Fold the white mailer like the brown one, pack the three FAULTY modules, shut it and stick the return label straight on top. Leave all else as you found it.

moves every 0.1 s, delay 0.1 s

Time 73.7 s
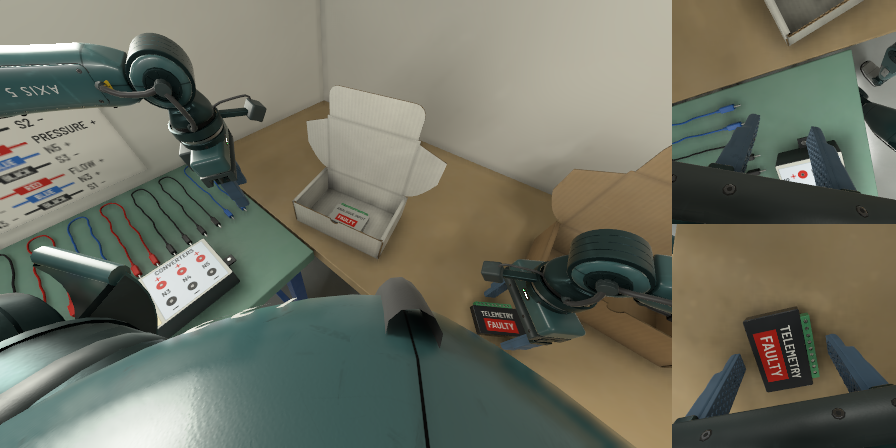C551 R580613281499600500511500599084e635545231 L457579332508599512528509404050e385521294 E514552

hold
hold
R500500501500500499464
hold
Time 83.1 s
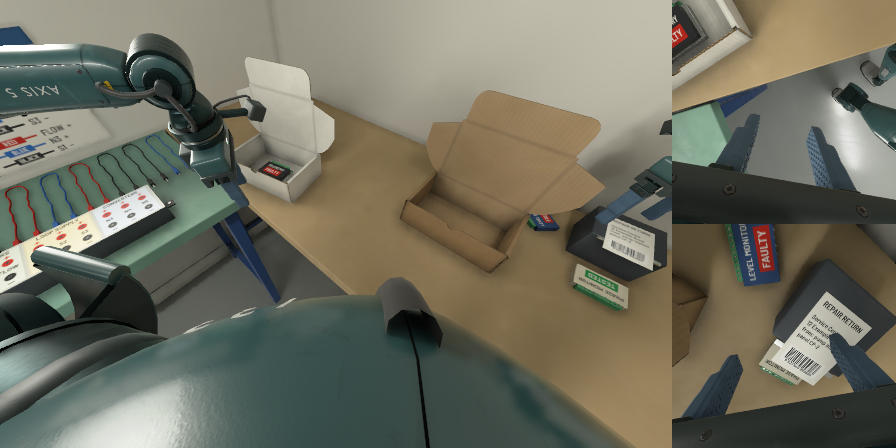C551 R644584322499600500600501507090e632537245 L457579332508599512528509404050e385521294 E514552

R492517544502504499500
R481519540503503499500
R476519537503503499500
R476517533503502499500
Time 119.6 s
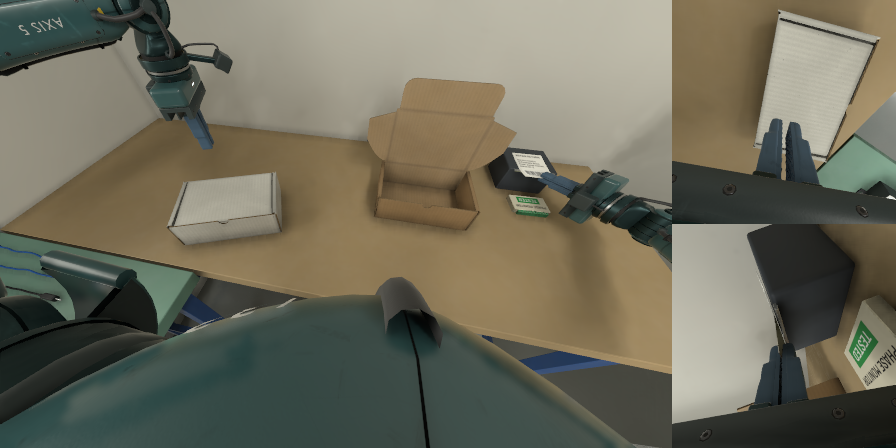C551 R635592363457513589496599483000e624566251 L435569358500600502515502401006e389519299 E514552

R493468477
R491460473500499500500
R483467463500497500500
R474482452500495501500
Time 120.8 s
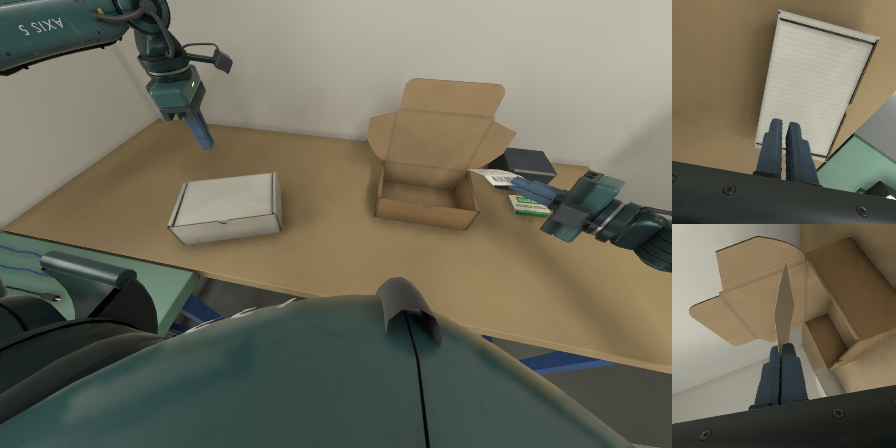C551 R587574338442514580499598482000e634551219 L435569358500600502515502401006e389519299 E514552

R437500516500495500500
R438500515499495500500
R438500514499495500500
R437500513500495500500
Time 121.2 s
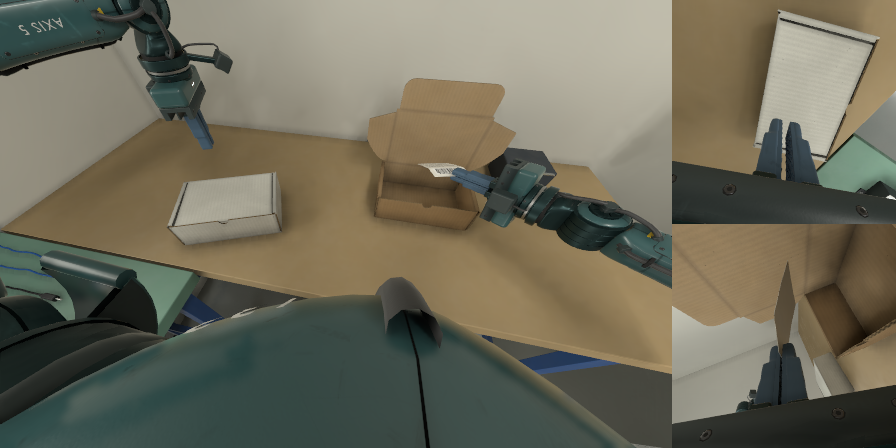C551 R560574345436515575501598481000e633555236 L435569358500600502515502401006e389519299 E514552

R437501510500495500500
R437500506499496500500
R437500503499497500500
R437500503499498500500e472496545
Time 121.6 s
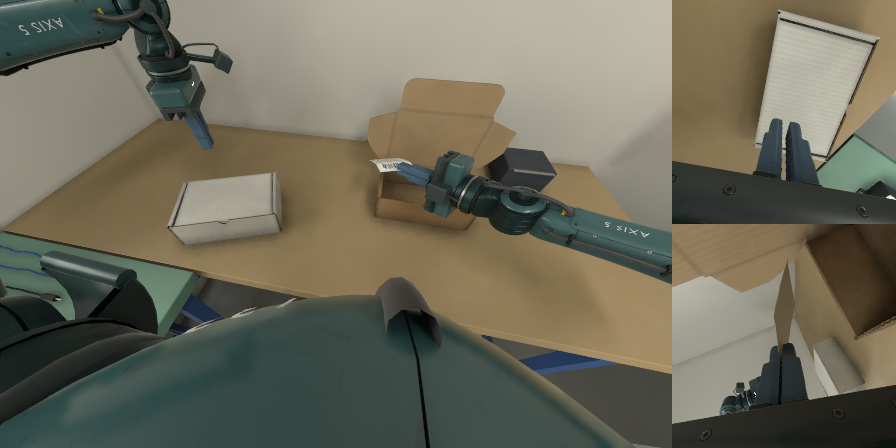C551 R532574349431515571502598480000e626552257 L435569358500600502515502401006e389519299 E514552

R436501503499498499500
R436501503500497499500
R437500501500497500500
R437500500499498500500
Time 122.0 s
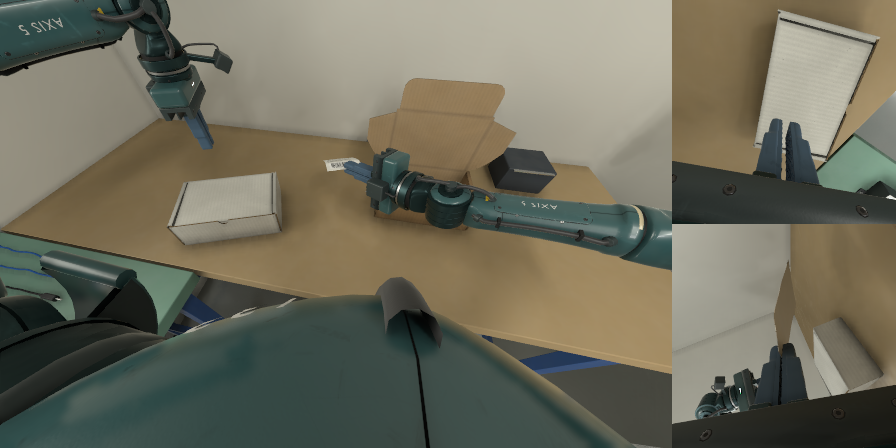C551 R504574350428516568503598480000e612551277 L435569358500600502515502401006e389519299 E514552

R437500496e451497533
R437501492e449500528
R438502489e449504522
R438502486e445505518
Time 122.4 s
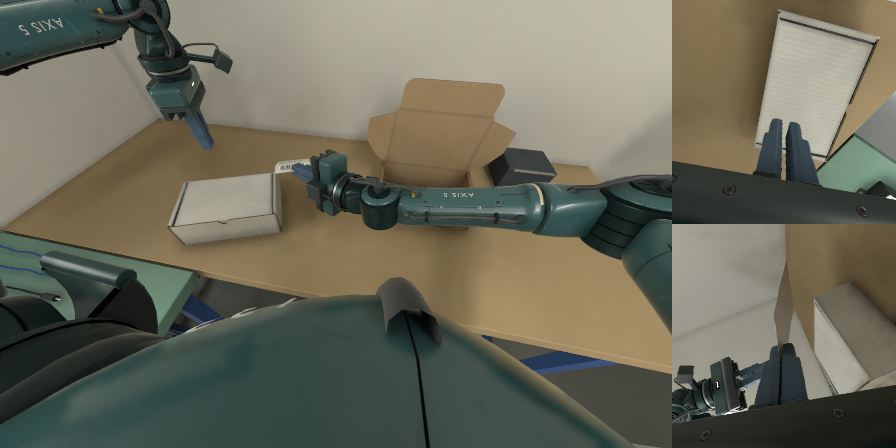C551 R476575348427517567503598479000e591551291 L435569358500600502515502401006e389519299 E514552

R439502486e444506513
R439503486e443507508
R445508489499500500500e447508503
R453515492498500499500
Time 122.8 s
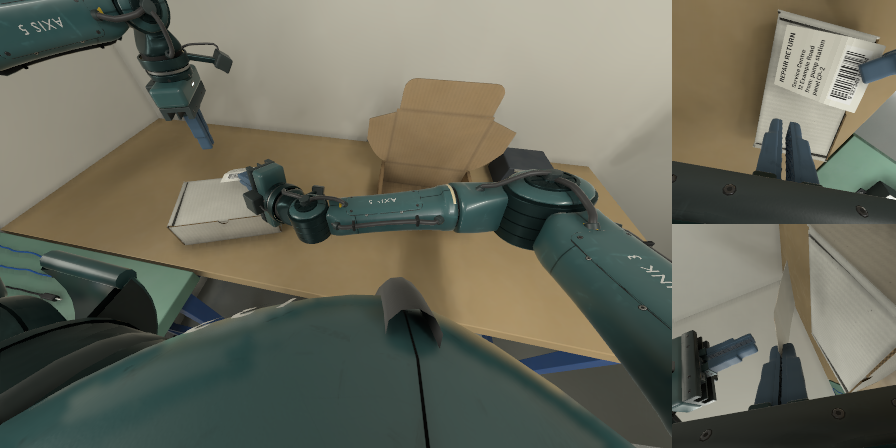C551 R449576342427517567503598479000e566554298 L435569358500600502515502401006e389519299 E514552

R472514496497500499500
R490506498
hold
hold
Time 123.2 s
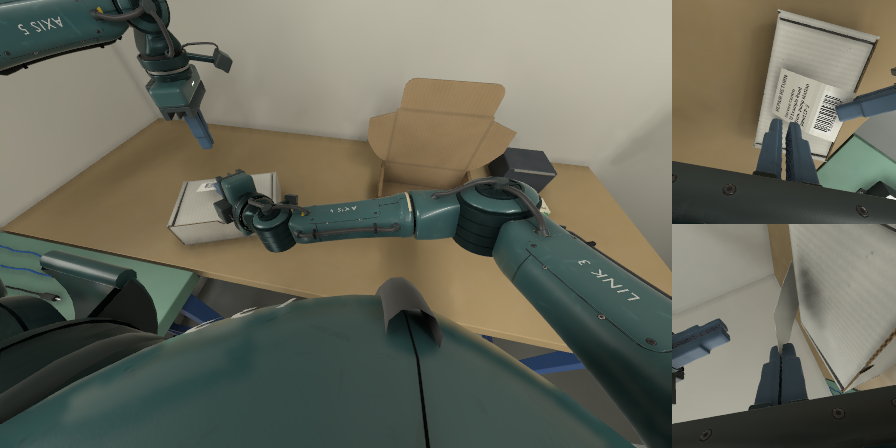C551 R439580341428520566504597476000e552556297 L435569358500600502515502401006e389519299 E514552

hold
hold
R500508501
R500516501500499500500 L500504500
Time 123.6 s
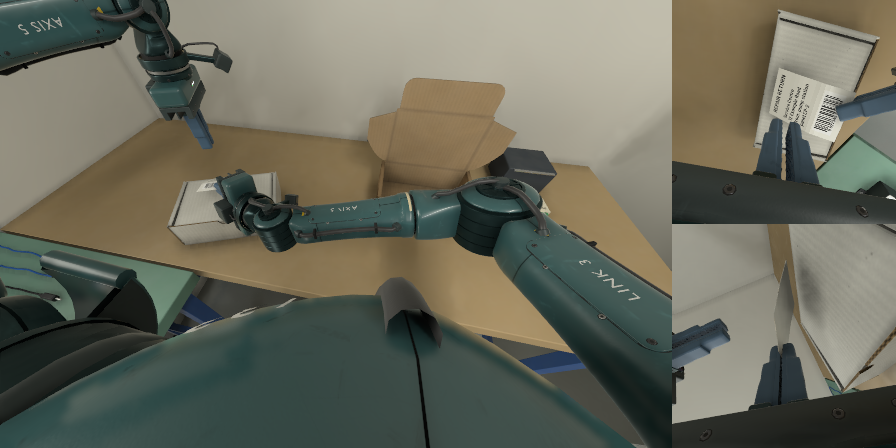C551 R439580341428519566504597476000e553556297 L435569358500600502515502401006e389519299 E514552

R500517500 L500520501
R501515499 L500538501
R500515499 L499546502500499500500
R500515499 L499545502
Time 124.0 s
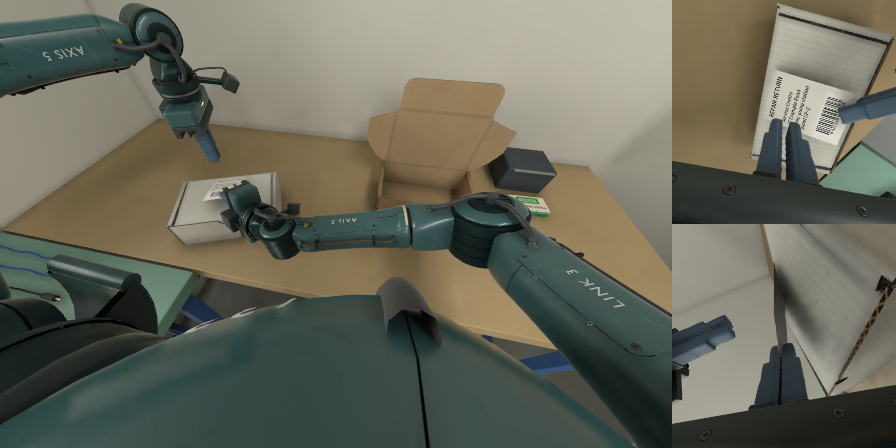C551 R439588341427520566504597476000e553561296 L435580359500600502515502401006e388522299 E514552

R500509499 L500538501
L500531500e502506504
L500522500e502502503
L500514500
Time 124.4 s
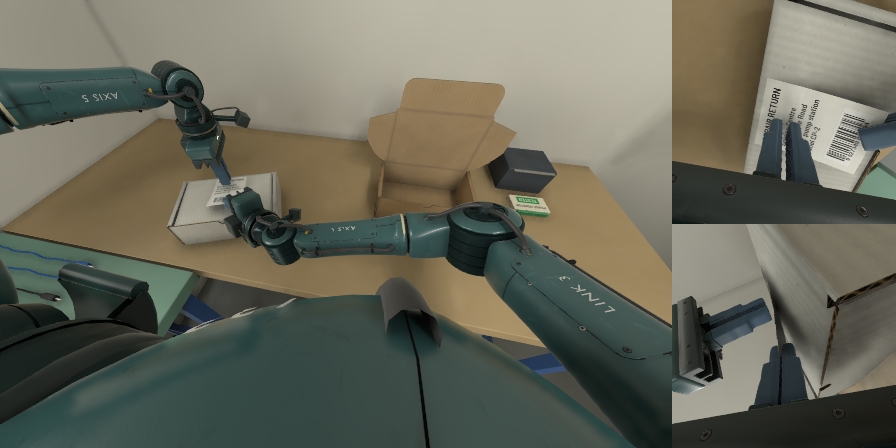C551 R439591341427519566504597476000e552565295 L435596359500600501516501401006e389526301 E514552

L500508500
hold
hold
R500500499500500500514
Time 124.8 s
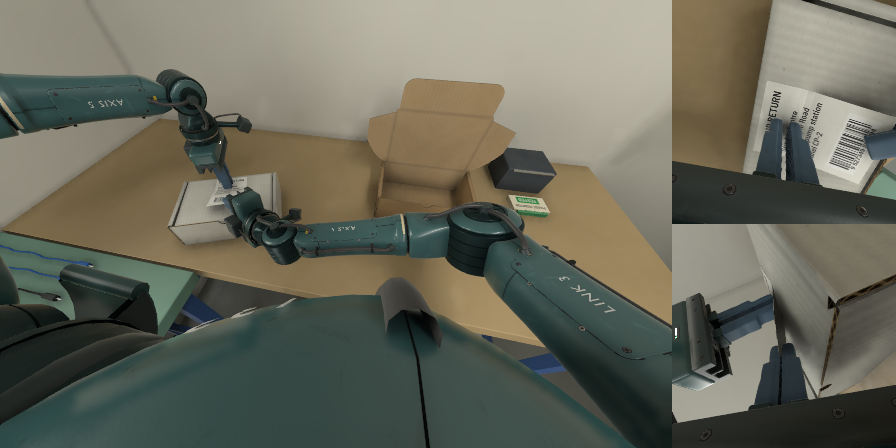C551 R439591341427519566504597476000e552565295 L435598359500600502516502401006e389527301 E514552

hold
hold
hold
hold
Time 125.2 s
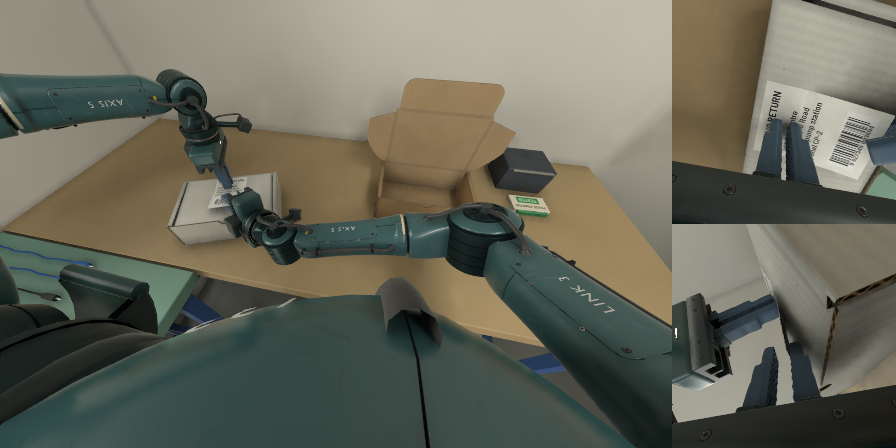C551 R439591341427519566504597476014e552565295 L435598359500600502516502401006e389527301 E514552

R501499497
R502497491
R506496482e508496502
R511494476499500500500 L500503500
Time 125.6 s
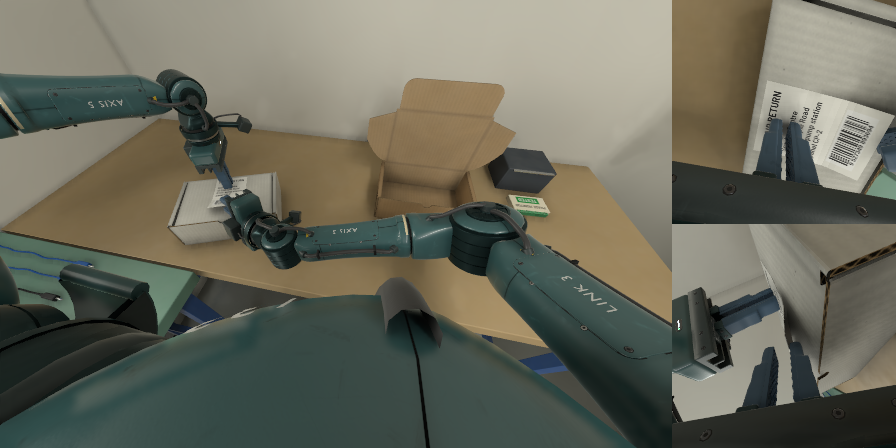C551 R440590337427519566504597476014e553565295 L435598359500600502516502401006e389527301 E514552

R524487477496500499500 L500498498
R536480481493500499500 L501494494
R543475485491500499500e542471505 L503494482
R542475486492500499500e541466503 L505499472
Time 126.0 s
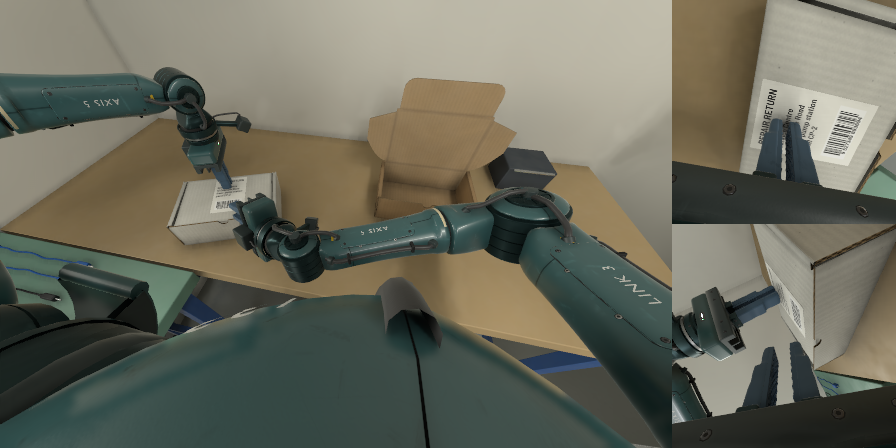C551 R452584327427525564505595469014e564560296 L436596357500600502516502401006e388526300 E514552

R526484492495500499500e525479500 L503506479
R509494498e508494499 L501510492
Re501499500
L500503499
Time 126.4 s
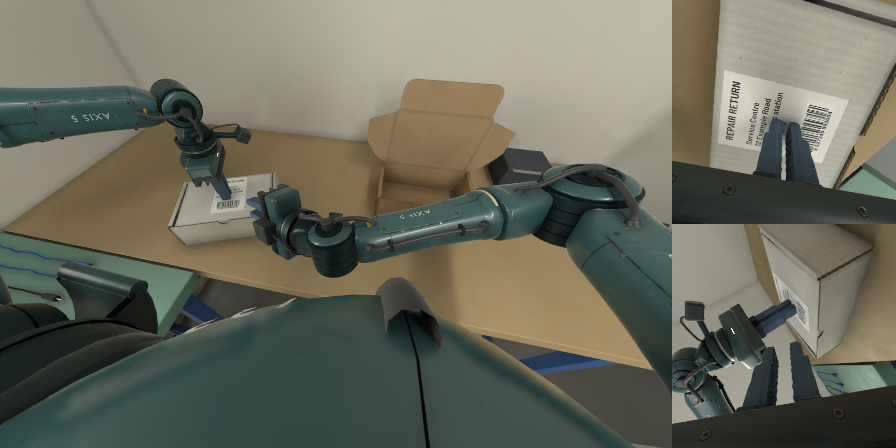C551 R461578324427530562506593463014e575551297 L437598350500600502516502401006e385528297 E514552

L500498497
L501493493
L503494483
L505501473
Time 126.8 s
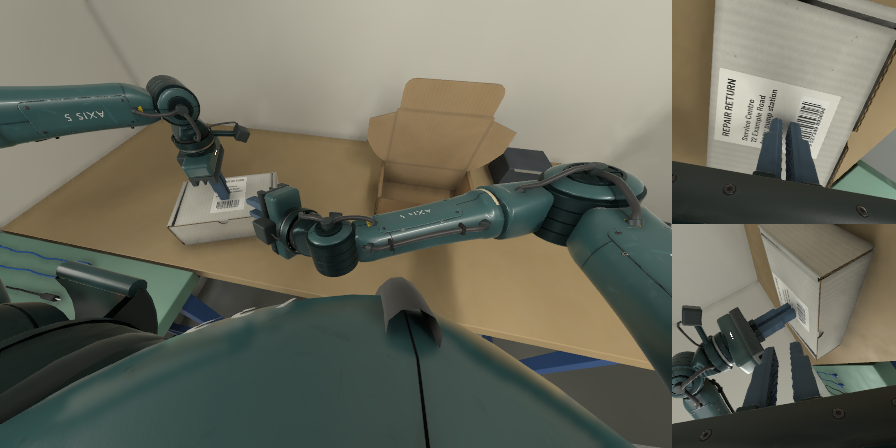C551 R461578324427530562506593463014e575551297 L437596347500600502516502401006e384528295 E514552

L504507479
L502509491
hold
hold
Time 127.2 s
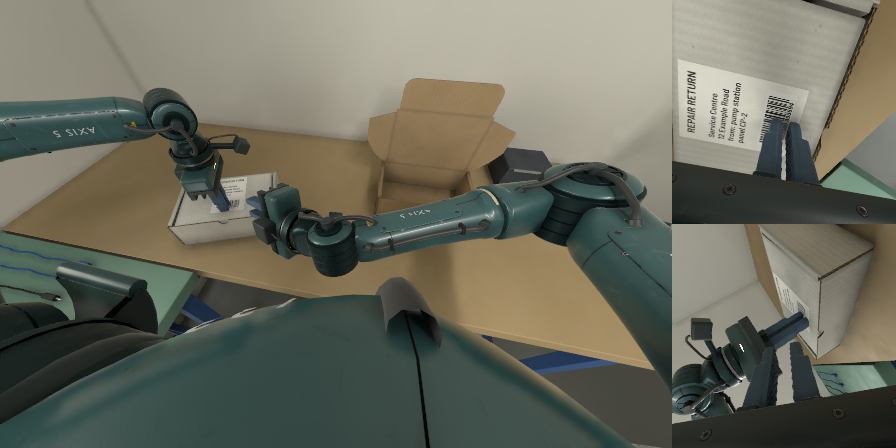C551 R461578324427529562506593463014e575551297 L438598340500600503516503401006e382530292 E514552

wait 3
R500501501
hold
hold
R500500501
hold
R500500501500500500536 L500501499499500500540
L499490499499500500540
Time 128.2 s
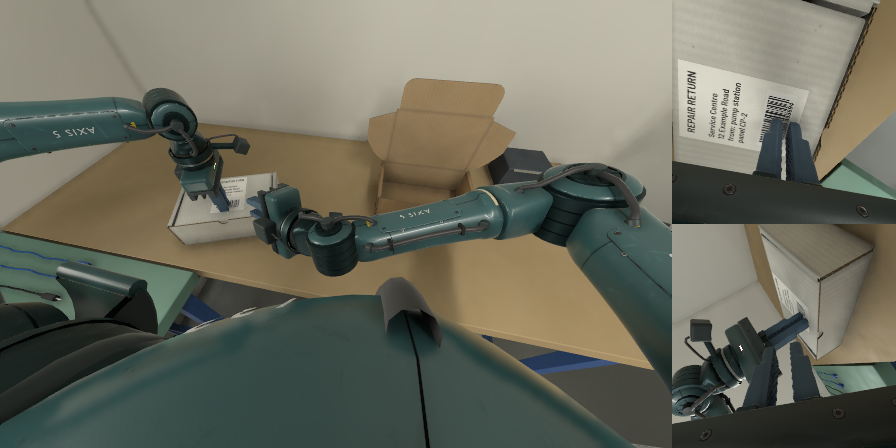C551 R461578325427530562506593463014e575551297 L438598340500600503516503401006e381530292 E514552

L496476498500500500540
L485467491503500499532
L472466483505500498500
R499500499 L463468478507501497500
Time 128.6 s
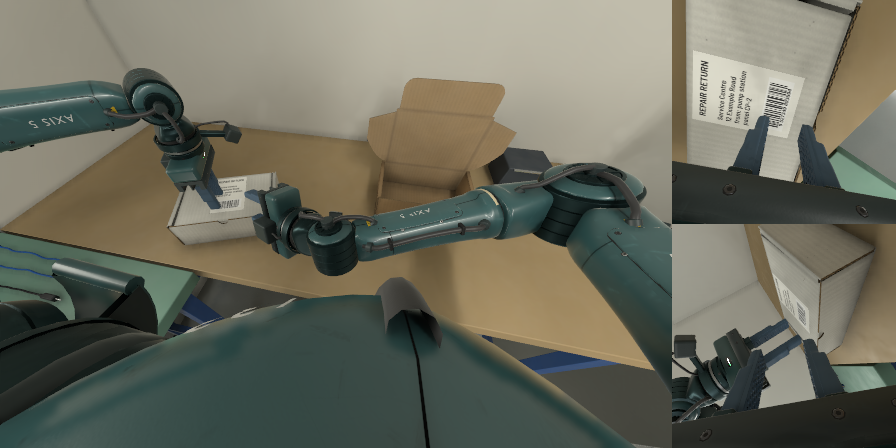C551 R461578325427530562506593463045e575551296 L435589338500600504516504401036e379531287 E514552

L461470476507501497500
L460470476507500498500e490536452
L463472477506500498500e496535461
L477483486504500499500
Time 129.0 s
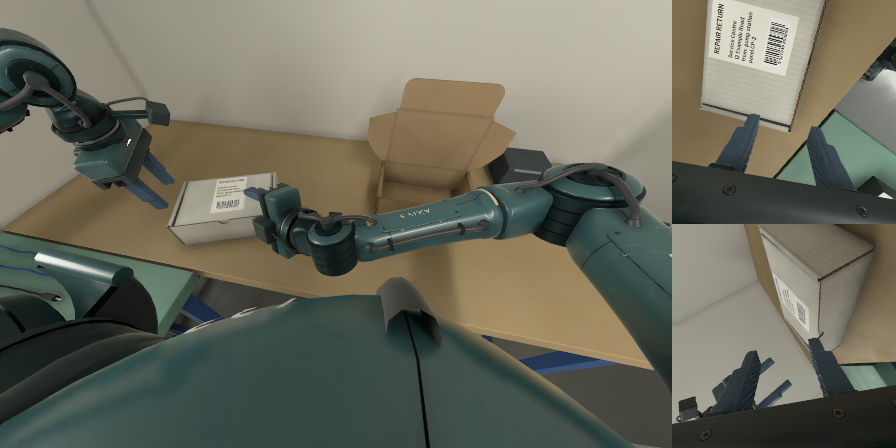C551 R461578325427530562506593463050e575551297 L419575329505599515516514402050e371544265 E514552

L491495495
L499500500
hold
hold
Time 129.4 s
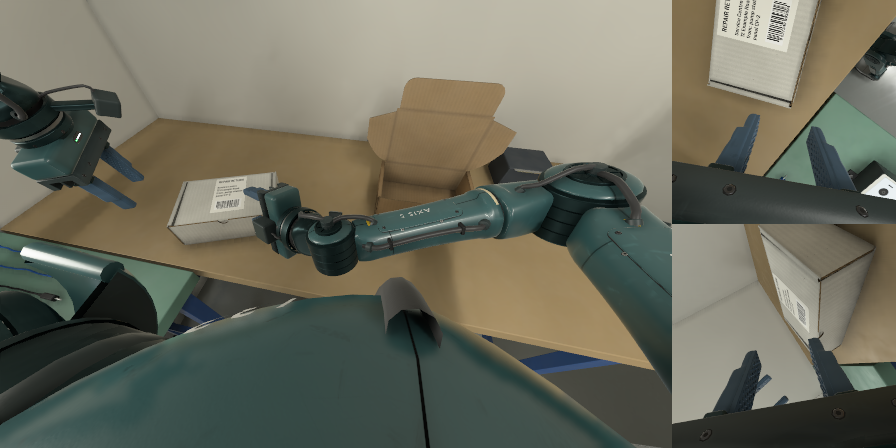C551 R461578325427530562506593463050e575551297 L413571325506598519516518403050e371550259 E514552

hold
hold
hold
hold
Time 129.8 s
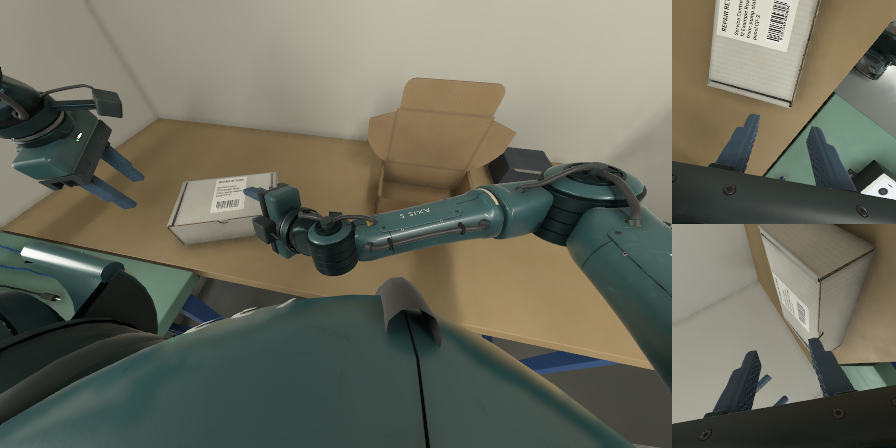C551 R461578325427530562506593463050e575551297 L413571325506598519516517403050e371549259 E514552

hold
hold
hold
hold
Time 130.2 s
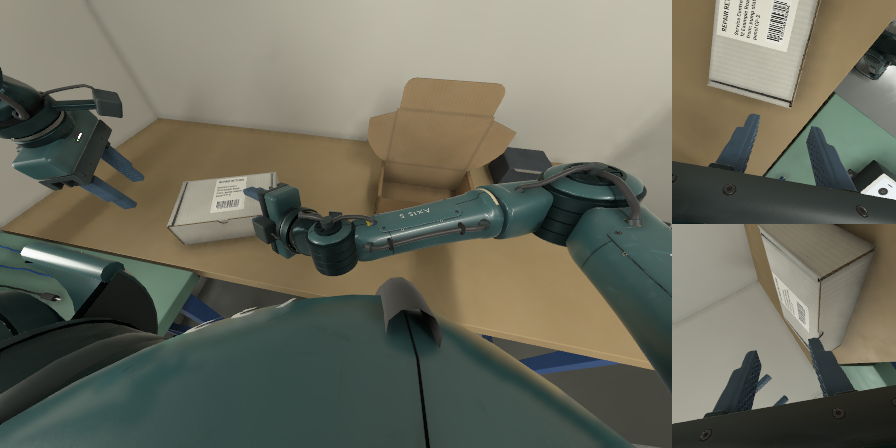C551 R461578325427530562506593463050e575551297 L413571325506598519516517403050e371549259 E514552

done
